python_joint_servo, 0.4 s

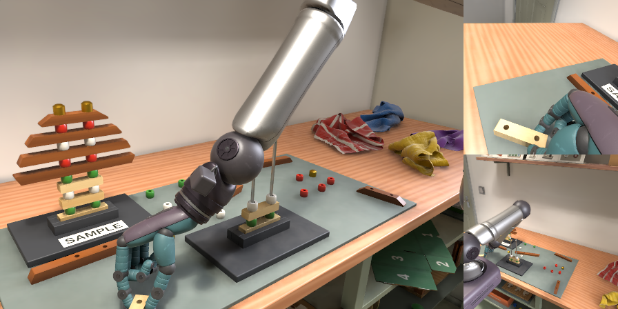R joints 5 80 40 99 -14 -11 -22, 433 343 25, -28 31 -91, 74 68 0, 5, tips 15 32 124, 16 61 126, 7 43 73, -10 40 65, -22 39 58. Torso joints 852. Base. Camera 29 537 394, 71 -62 -33, -64 -77 4
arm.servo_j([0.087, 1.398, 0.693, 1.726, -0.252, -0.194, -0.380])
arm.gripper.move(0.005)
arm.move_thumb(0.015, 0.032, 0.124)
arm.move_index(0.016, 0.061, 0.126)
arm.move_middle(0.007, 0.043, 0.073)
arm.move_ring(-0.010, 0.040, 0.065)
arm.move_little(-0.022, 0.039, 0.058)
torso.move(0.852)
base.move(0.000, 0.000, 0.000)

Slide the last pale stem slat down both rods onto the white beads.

arm.servo_j([0.104, 1.307, 0.695, 1.790, -0.208, -0.201, -0.352])
arm.gripper.move(0.000)
arm.move_thumb(0.017, 0.049, 0.119)
arm.move_index(0.019, 0.045, 0.121)
arm.move_middle(0.007, 0.043, 0.069)
arm.move_ring(-0.010, 0.040, 0.061)
arm.move_little(-0.020, 0.039, 0.054)
